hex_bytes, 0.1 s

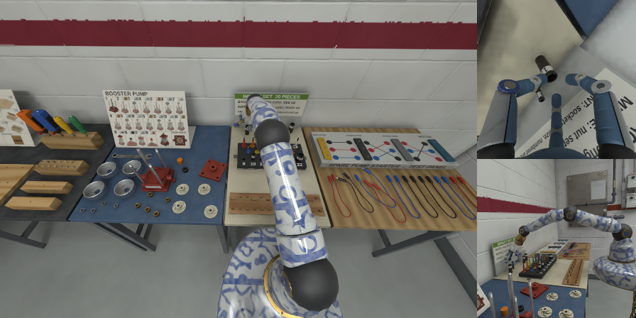R 53 639 786, -7 85 51, -12 -52 85, 35, tips 0 -25 146, 22 13 146, -22 13 146. Base. Camera 727, 0 78 63, 100 0 0

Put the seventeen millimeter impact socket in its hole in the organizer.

7FC7C385C800800800C0E800800800800800800800800800800800800
